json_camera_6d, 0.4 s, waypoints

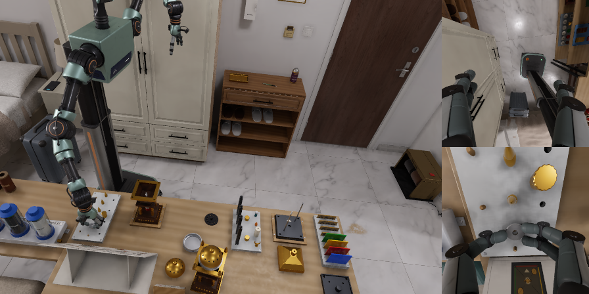R -645 394 1477, -10 74 67, 99 11 2, 21, tips 0 -21 130, 12 17 131, -12 17 131. L -279 -613 1816, -9 73 67, -24 64 -73, 126, tips 0 75 145, 12 -74 147, -12 -74 147. Base. Camera 1377, 9 -73 -67
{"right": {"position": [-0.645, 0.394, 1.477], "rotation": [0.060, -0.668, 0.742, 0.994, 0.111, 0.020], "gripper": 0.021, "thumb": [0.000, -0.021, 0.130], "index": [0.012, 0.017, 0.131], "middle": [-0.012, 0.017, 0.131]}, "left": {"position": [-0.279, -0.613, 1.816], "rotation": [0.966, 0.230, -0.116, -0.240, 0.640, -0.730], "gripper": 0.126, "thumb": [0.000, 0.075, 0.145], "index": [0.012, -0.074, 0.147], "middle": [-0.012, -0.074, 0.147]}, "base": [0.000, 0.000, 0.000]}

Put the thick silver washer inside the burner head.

{"right": {"position": [-0.613, 0.347, 1.479], "rotation": [0.060, -0.669, 0.741, 0.994, 0.111, 0.020], "gripper": 0.006, "thumb": [0.000, -0.014, 0.127], "index": [0.012, 0.012, 0.128], "middle": [-0.012, 0.011, 0.128]}, "left": {"position": [-0.279, -0.613, 1.816], "rotation": [0.966, 0.229, -0.117, -0.240, 0.639, -0.730], "gripper": 0.126, "thumb": [0.000, 0.075, 0.145], "index": [0.012, -0.074, 0.147], "middle": [-0.012, -0.074, 0.147]}, "base": [0.000, 0.000, 0.000]}
